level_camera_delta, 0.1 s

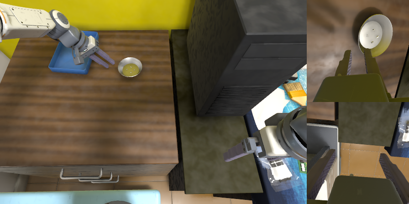R 201 377 64, 0 100 0, 100 0 2, 80. L -185 594 479, 47 88 10, 86 -48 19, 22. Camera 671, 0 89 45, 100 0 0

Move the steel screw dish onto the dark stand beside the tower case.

R500500500 L509516507502498496500
